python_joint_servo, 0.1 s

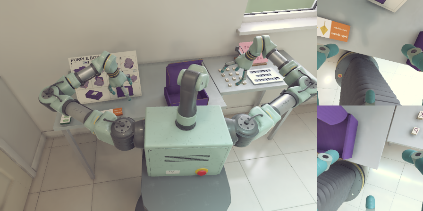R joints 97 64 -80 94 -111 103 -80, 529 -348 1021, 24 29 -93, -12 -94 -33, 110, tips 0 -63 146, 55 32 147, -55 32 147. L joints 93 65 -75 122 -118 108 -8, 436 276 993, 20 -18 -96, 82 -51 27, 110, tips 0 63 147, 55 -31 147, -54 -31 147. Torso joints 306. Base. Camera -392 91 1724, 70 0 -72, -2 -100 -2
right.servo_j([1.699, 1.111, -1.390, 1.647, -1.930, 1.800, -1.403])
right.gripper.move(0.110)
right.move_thumb(0.000, -0.063, 0.146)
right.move_index(0.055, 0.032, 0.147)
right.move_middle(-0.055, 0.032, 0.147)
left.servo_j([1.626, 1.127, -1.307, 2.134, -2.067, 1.892, -0.142])
left.gripper.move(0.110)
left.move_thumb(0.000, 0.063, 0.147)
left.move_index(0.055, -0.031, 0.147)
left.move_middle(-0.054, -0.031, 0.147)
torso.move(0.306)
base.move(0.000, 0.000, 0.000)

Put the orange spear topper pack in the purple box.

right.move_index(0.055, 0.032, 0.146)
right.move_middle(-0.054, 0.032, 0.147)
left.servo_j([1.562, 1.176, -1.357, 2.073, -2.130, 1.931, 0.012])
left.move_middle(-0.055, -0.031, 0.147)
